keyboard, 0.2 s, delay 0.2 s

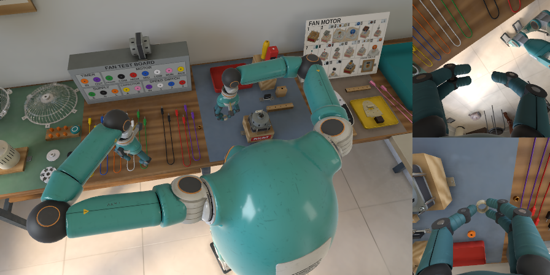R 77 961 700, -4 100 0, -99 -4 -16, 15, tips 0 -16 145, 12 17 146, -12 16 147. L -259 866 438, 1 100 -1, 90 -1 -44, 32, tips 0 25 130, 12 -24 131, -12 -24 131. Base. Camera 1068, -1 85 52, 100 1 0

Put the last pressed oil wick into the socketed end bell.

R> d38 r28 s3 x15
